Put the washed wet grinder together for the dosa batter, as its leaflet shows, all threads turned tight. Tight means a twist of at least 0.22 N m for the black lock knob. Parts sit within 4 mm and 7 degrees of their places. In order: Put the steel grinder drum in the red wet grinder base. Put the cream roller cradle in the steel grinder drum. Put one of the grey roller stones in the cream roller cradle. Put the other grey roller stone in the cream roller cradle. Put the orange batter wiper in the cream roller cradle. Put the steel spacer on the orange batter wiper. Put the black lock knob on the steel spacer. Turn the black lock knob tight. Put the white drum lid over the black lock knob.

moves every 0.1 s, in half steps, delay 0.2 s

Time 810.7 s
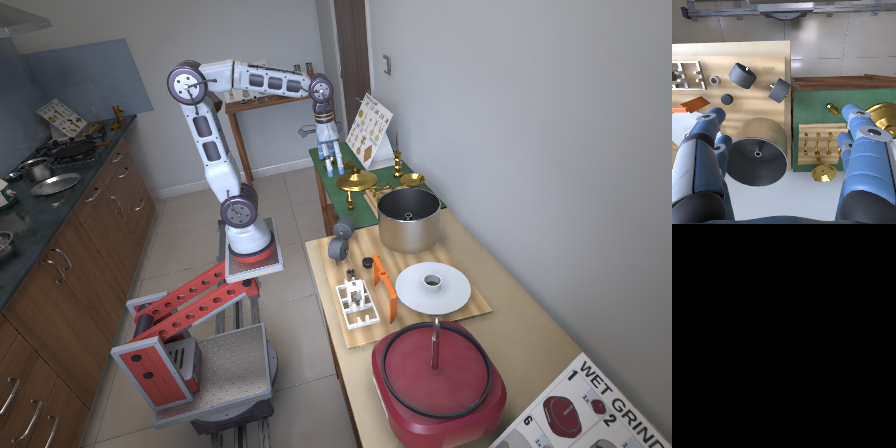C534 R479641544500600500476500597126t518426647i518574647m482574647r482426647e388559529

hold
B500498500
B500492500
B500484500
B500475501
B500467501
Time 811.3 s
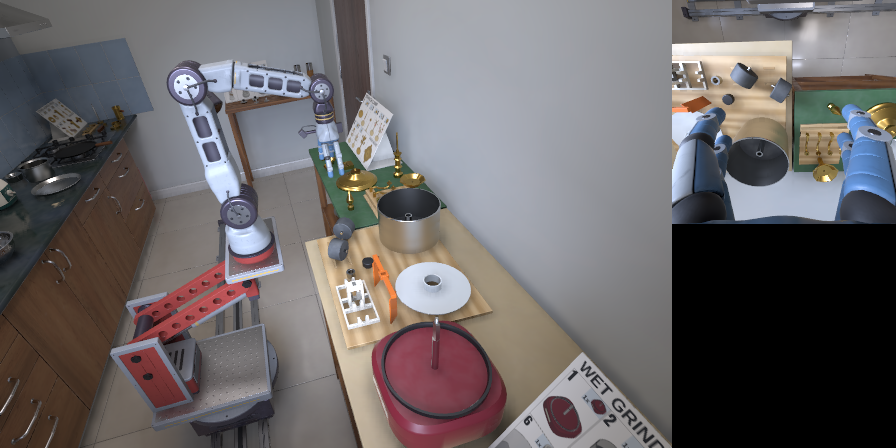C534 R479641543500600500476500597126t518426647i518574647m482574647r482426647e388559528

B500460501
B500454501
B500448501
B500443501
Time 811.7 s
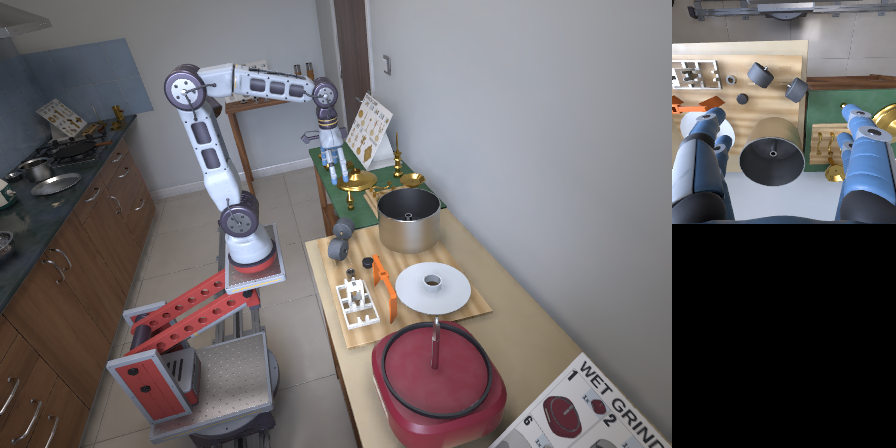C534 R483641530500600500476500597126t518426647i518574647m482574647r482426647e391559515

B500439501
B499435502
B499432502
B500430502
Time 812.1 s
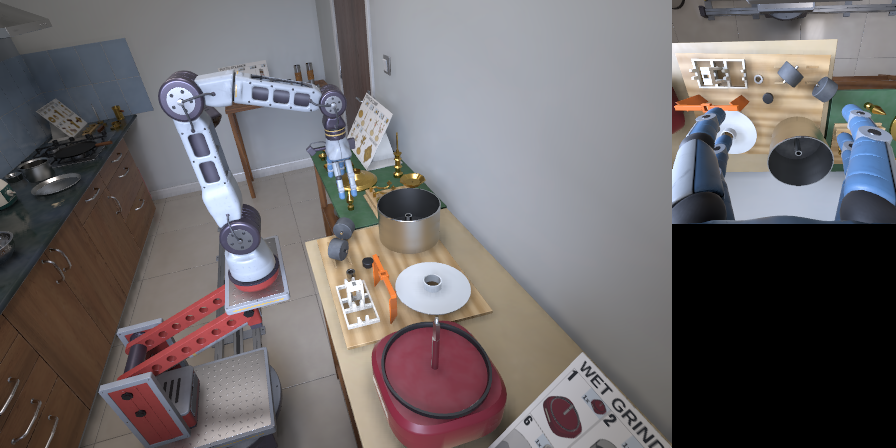C534 R489641503500600500475500597126t518426647i518574647m482574647r482426647e397559491

B500430502
B499430502
B499431501
B499432501
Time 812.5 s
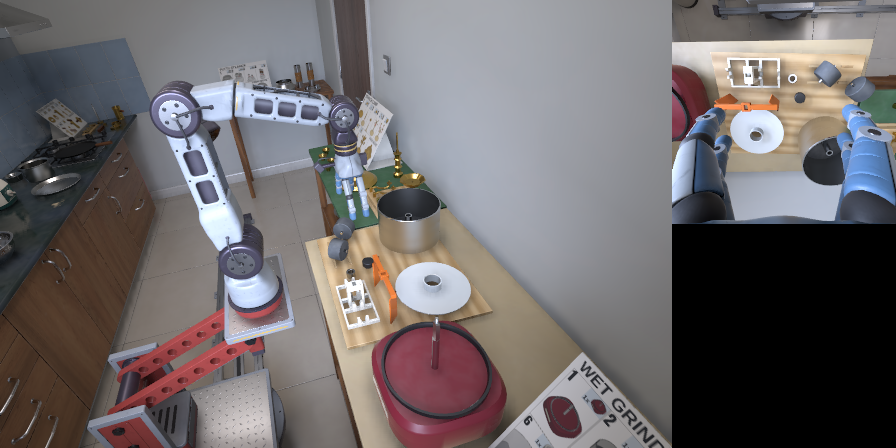C534 R496641475500600500475500597126t518426647i518574647m482574647r482426647e404559462

B499435501
B499439502
B499444502
B500450501
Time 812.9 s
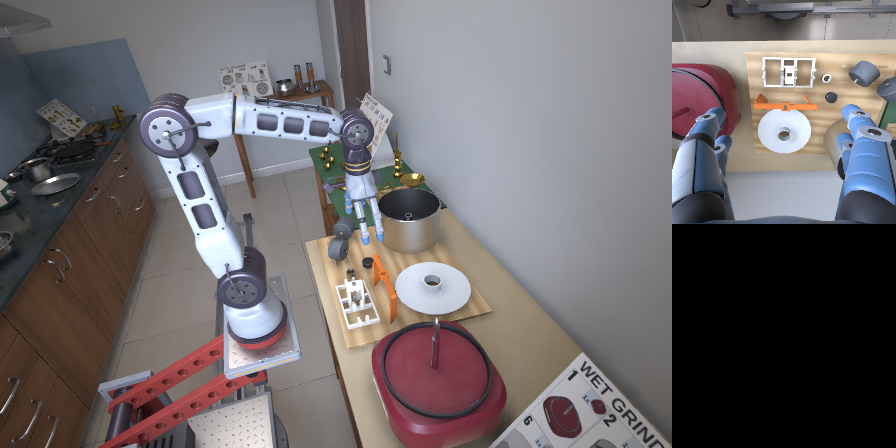C534 R502641450500600500475500597126t518426647i518574647m482574647r482426647e411559433

B499456501
B499463501
B500470501
B499477500
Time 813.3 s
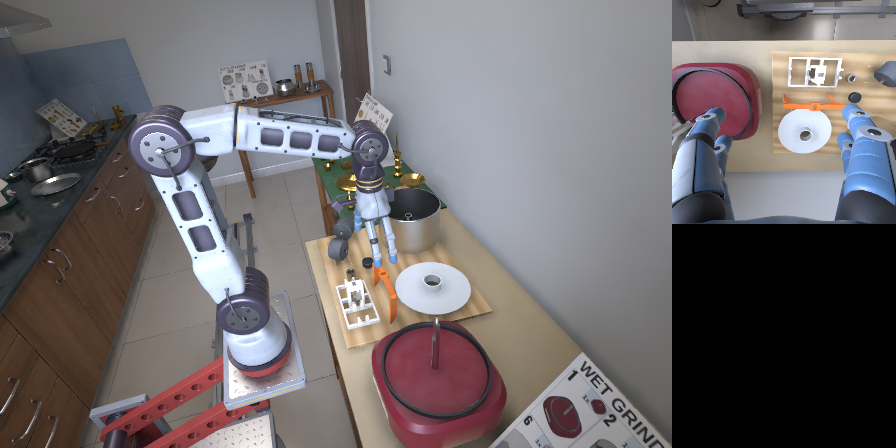C534 R507641427500600500474500597126t518426647i518574647m482574647r482426647e416559412

B499485500
B500493500
hold
hold
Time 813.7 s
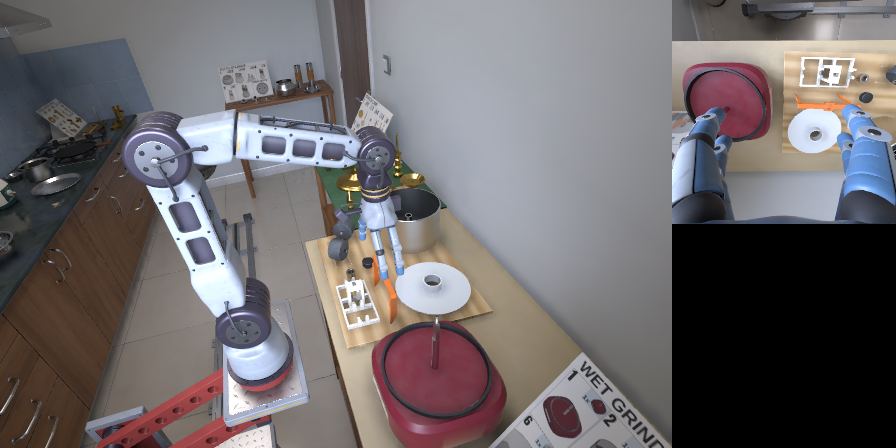C534 R509641418500600500474500597126t518426647i518574647m482574647r482426647e418559402

hold
hold
R500492506500502500500t500501500i500499500m500499500r500501500
R501486516502506499500t500504500i500496500m500496500r500504500
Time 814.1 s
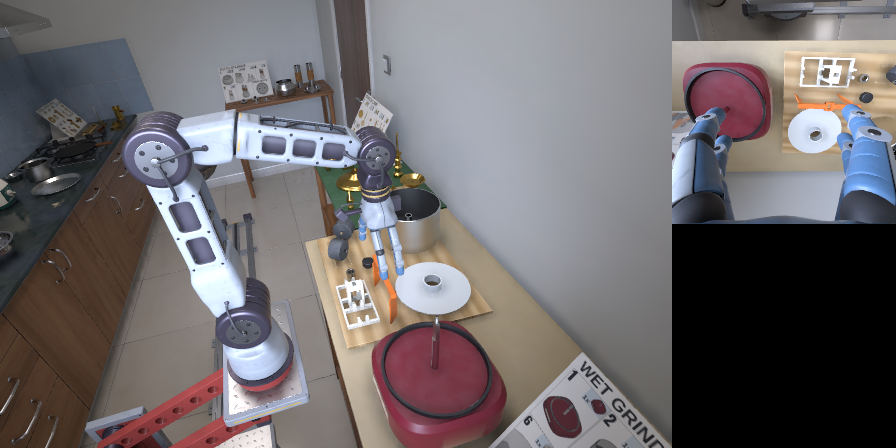C534 R509641418500600500474500597126t518426647i518574647m482574647r482426647e418559401

R503490541504512501500t500508500i500492500m500492500r500508500
R506500565507520502500t500510500i500490500m500490500r500510500
R508512585509526502500t500510500i500490500m500490500r500510500
R509522595511532501500t500508500i500490500m500490500r500510500
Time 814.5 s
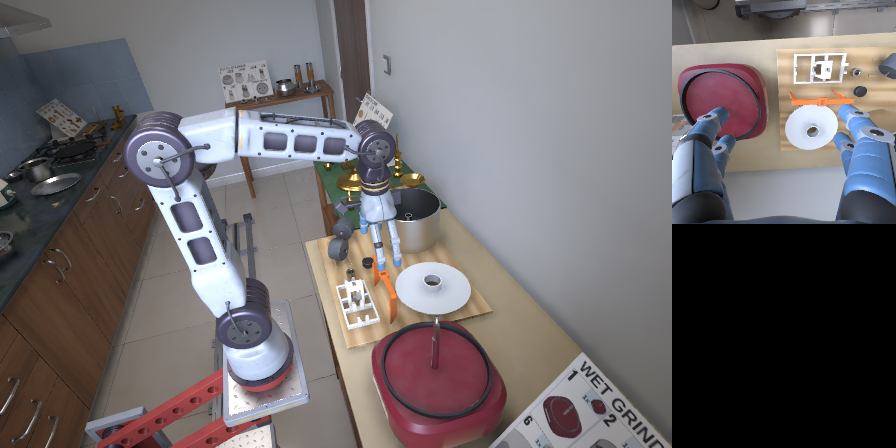C534 R509639423500600502479498598123t518430647i518569647m482569647r482431647e419559401

R509528602513536501500t500506500i500489500m500489500r500511500
R509530602512538499500t500505500i500489500m500489500r500511500
R509532602514540498500t500506500i500489500m500489500r500511500
R509534602513542496500t500507500i500489500m500489500r500511500
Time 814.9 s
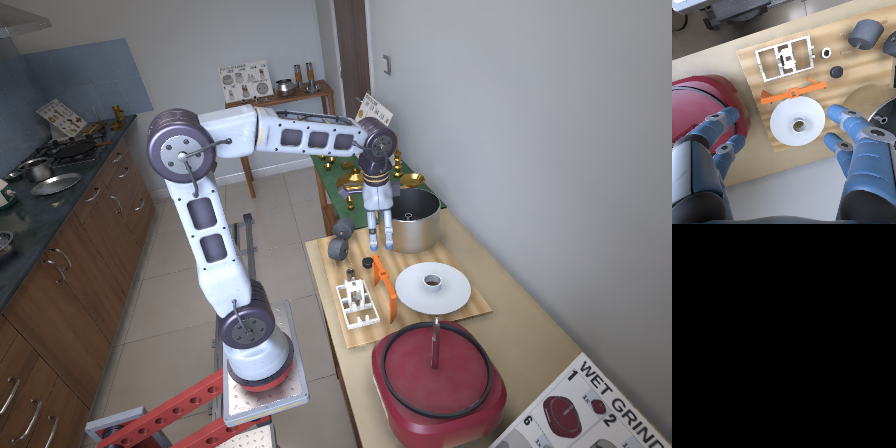C534 R511644446500600509505491599096t518443647i518555647m482555647r482445647e426559403

R508536600513544496500t500508500i500489500m500489500r500511500
R509538602515544496500t500508500i500489500m500489500r500511500
R508538600515542494500t500508500i500489500m500489500r500511500
R506536600514542492500t500509500i500488500m500488500r500512500
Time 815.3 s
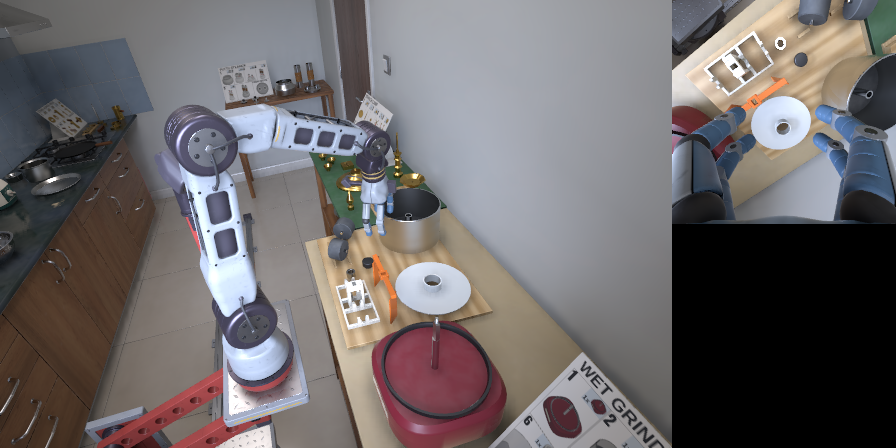C534 R513652468506598517536482592075t518451647i518542647m482542647r482458647e433559407

R506538600512542492500t500508500i500488500m500488500r500512500
R509540602512542490500t500509500i500493500m500493500r500507500
R509540602512540490500t500510500i500494500m500494500r500506500
R506538598510536491500t500511500i500496500m500496500r500504500
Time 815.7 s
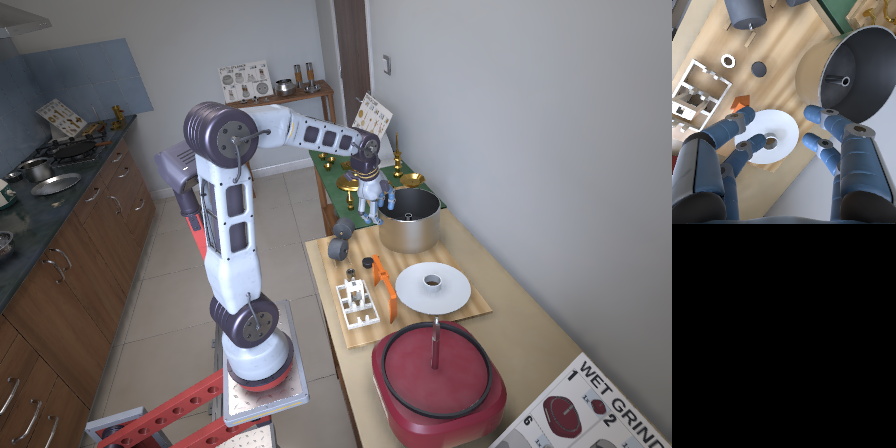C534 R515660490517596521562473574051t518461647i518529647m482529647r482471647e440561416

R506538592508532491500t500511500
R507534583506528492500t500508498i500486496m500486496r500514496
R507528569507522494500t500501500i500499500m500499500r500501500
R503522553505516494500t500503499i500498499m500498499r500502499
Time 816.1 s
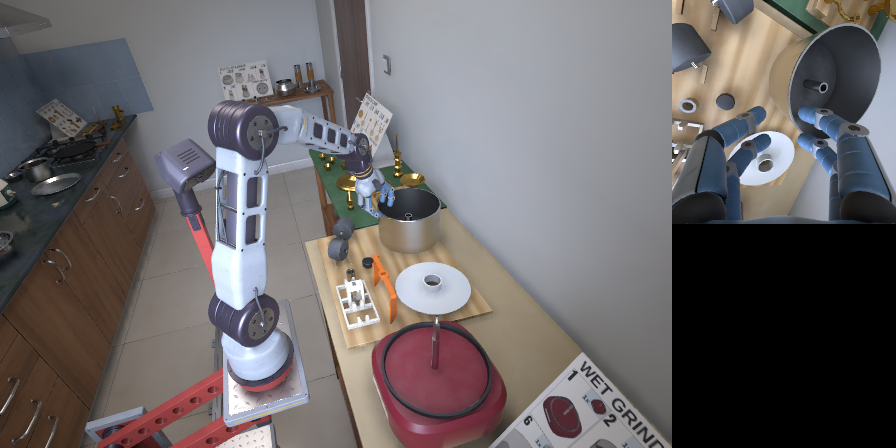C534 R516668510529594520577465554034t518474647i518524647m482524647r482476647e447565429

R502514535503510497500t500500501i500506501m500506501r500494501
R502508520501506498500t500501500
R500504508
hold
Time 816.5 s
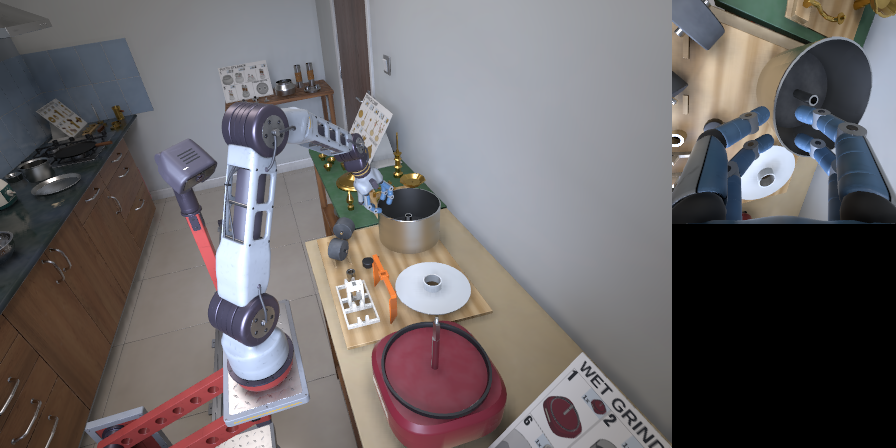C534 R517673521534592519581461544029t518477646i518521646m482521646r482479646e450568439

hold
R503510495
R504524493
R504546491
